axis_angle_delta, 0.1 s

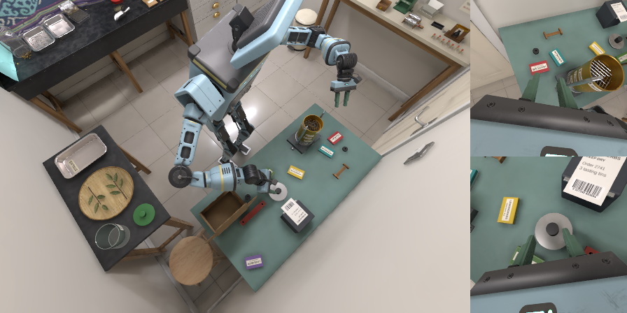R 502 -289 78, 55 30 -78, 47 -88 -1, 53. L 547 245 224, 46 -45 -77, -71 -71 0, 35. Base. Camera 511 -608 1168, -23 29 -93, 80 59 -2

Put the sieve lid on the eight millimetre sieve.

right position: 0.3 0.1 -0.4; rotation: 0.40 -0.69 0.61 0.2
left position: 0.0 0.0 0.0
